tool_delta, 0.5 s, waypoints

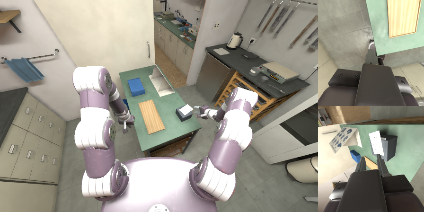R 307 738 541, -37 62 69, 30 78 -54, 34. L -207 707 379, 1 99 11, 100 0 -3, 0. Base. Head 0 52. Camera 1794, 0 79 62, 100 0 0

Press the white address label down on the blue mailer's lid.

R558530553504503501500 L500500500500500500500 B500500500
